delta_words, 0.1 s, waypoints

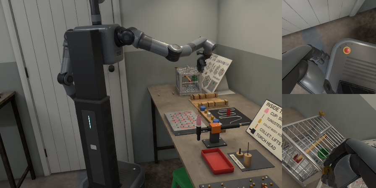R 431 427 1719, 0 100 -1, -18 1 98, 15, tips 16 30 123, 25 62 125, 6 61 124, -13 40 60. L -461 900 1652, 42 65 -63, 23 -75 -62, 96, tips 17 13 122, 29 -106 123, 6 -107 125, -18 -107 121. Base. Camera 1440, -2 32 95, 100 7 0

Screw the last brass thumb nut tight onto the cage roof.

R right 1 cw 25 close 14t505533486i498481493m500485493r500500498 L away 1m500500500 B500500500
